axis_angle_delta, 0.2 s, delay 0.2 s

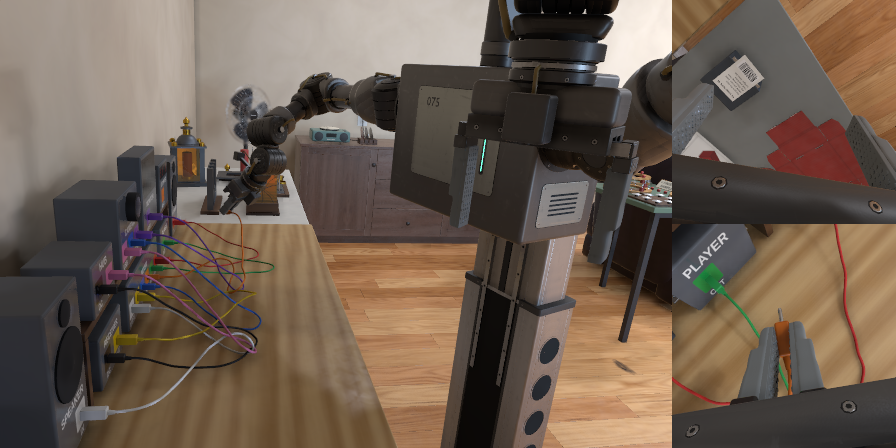R 335 -653 140, 36 -56 -74, -84 -54 0, 11. L 414 397 414, -1 0 -100, -34 94 0, 110. Base. Camera 767 669 534, -49 -82 -29, -86 50 6

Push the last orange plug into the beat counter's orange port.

right position: 3.0 -2.1 4.5; rotation: -0.04 -0.07 1.00 27.0; gripper: 0.0
left position: 0.0 0.0 0.0
base: 0.0 0.0 0.0
